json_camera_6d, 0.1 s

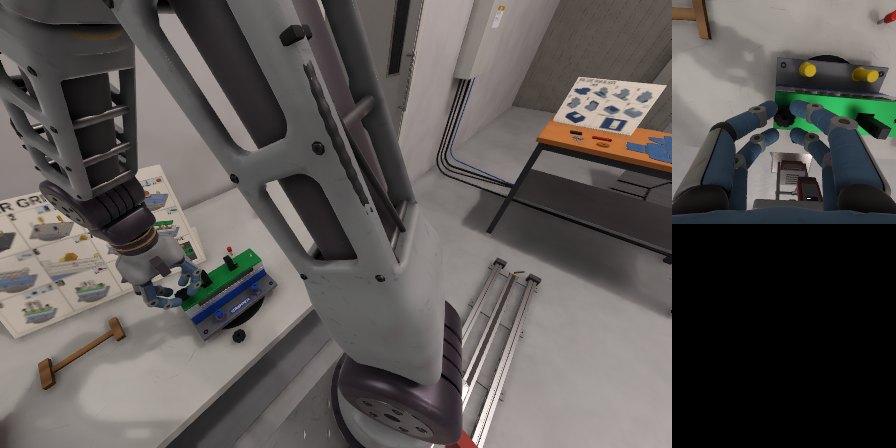R -333 141 489, -2 73 68, 60 -54 60, 13, tips 18 -14 147, 18 15 147, -18 14 147, -18 -14 147. Base. Camera 564, 0 -75 -66
{"arm": {"position": [-0.333, 0.141, 0.489], "rotation": [-0.802, -0.421, 0.423, 0.596, -0.538, 0.596], "gripper": 0.013, "thumb": [0.018, -0.014, 0.147], "index": [0.018, 0.015, 0.147], "middle": [-0.018, 0.014, 0.147], "ring": [-0.018, -0.014, 0.147]}, "base": [0.000, 0.000, 0.000]}

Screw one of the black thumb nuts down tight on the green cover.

{"arm": {"position": [-0.333, 0.141, 0.490], "rotation": [-0.995, -0.082, 0.056, 0.097, -0.683, 0.724], "gripper": 0.013, "thumb": [0.018, -0.014, 0.147], "index": [0.018, 0.014, 0.147], "middle": [-0.018, 0.015, 0.147], "ring": [-0.018, -0.014, 0.147]}, "base": [0.000, 0.000, 0.000]}
